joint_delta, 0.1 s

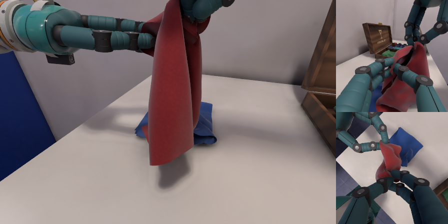R joints 144 36 -111 111 123 -45 126, 361 63 205, 16 19 -97, 77 -64 0, 0, tips 0 -4 145, 12 6 148, -12 -5 142. L joints 15 65 -16 121 138 -34 16, 399 141 167, 31 -95 -9, -95 -31 1, 0, tips 0 8 146, 12 -4 147, -12 -4 147. Torso joints 480. Base. Head 20 31. Camera 192 31 197, 80 29 -52, 34 -94 0

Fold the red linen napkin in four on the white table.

R501512486535456545506500t500522486i500479489m500492495 Lt500473484i500521488m500521489 B500500500 E499501
